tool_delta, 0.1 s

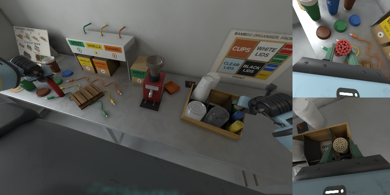R 507 460 355, 28 75 60, 91 -1 -41, 50. L -620 431 539, -38 75 54, 82 0 58, 37. Base. Head 17 49. Camera 594, 0 75 66, 100 0 0

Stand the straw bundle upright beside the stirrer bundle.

R510500489500500500500 L510501488500501500497 E500500
